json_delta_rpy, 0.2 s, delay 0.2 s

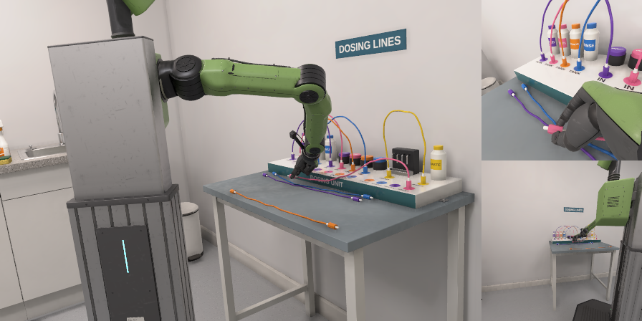R 418 -467 844, 27 58 -77, 85 -52 -9, 3, tips 16 33 125, 16 58 126, 6 44 63, -10 42 56. Base. Camera -1100 -396 1220, 98 9 -19, 7 -99 -9

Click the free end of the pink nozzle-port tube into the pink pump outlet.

{"arm": {"position": {"x": -14.8, "y": 3.0, "z": 13.5}, "rotation": {"roll": -1.0, "pitch": -5.6, "yaw": 10.4}, "grip": 0.00, "thumb": {"thumb_x": -0.2, "thumb_y": 1.0, "thumb_z": -0.6}}}
